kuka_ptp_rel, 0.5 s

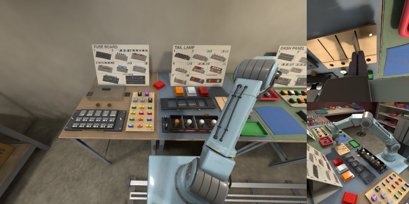R joints 26 46 -28 75 1 76 -78, 518 -402 61, 0 0 -100, 0 -100 0, 2. Torso joints 431. Base. Camera 18 186 575, 66 1 -76, 2 -100 0

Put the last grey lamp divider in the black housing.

PTP_REL {A1 -6.84, A2 -11.76, A3 -3.31, A4 12.33, A5 -2.83, A6 -0.65, A7 1.91}
GRIP(0.0)
